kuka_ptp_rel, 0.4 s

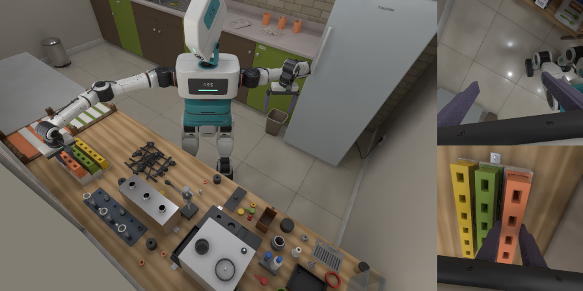R joints 93 65 -95 41 79 -93 -76, 424 -704 124, -16 -20 -97, 78 -62 0, 33. L joints 87 105 -47 139 122 -114 41, 200 380 264, 0 0 -100, 0 -100 0, 128. Torso joints 327. Base. Camera 1124 -10 1016, -66 6 -75, 4 100 4

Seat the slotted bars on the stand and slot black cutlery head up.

R: PTP_REL {A1 -1.35, A2 -1.12, A3 0.16, A4 -2.20, A5 0.48, A6 1.17, A7 -0.82}
R: GRIP(23.6)
L: PTP_REL {A1 -0.08, A2 -0.32, A3 0.09, A4 -0.04, A5 0.00, A6 -0.08, A7 0.29}
